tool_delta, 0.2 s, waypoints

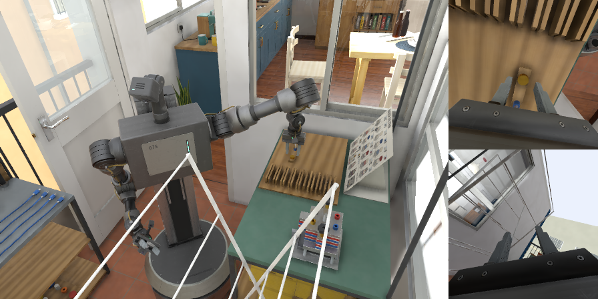R -369 1077 799, 45 -55 -70, -73 -68 7, 50. L 296 1021 1327, 0 100 0, -93 0 37, 46. Base. Camera 1862, -4 59 80, 100 6 0

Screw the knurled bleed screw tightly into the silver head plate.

R500500500 L500500514 B500500500
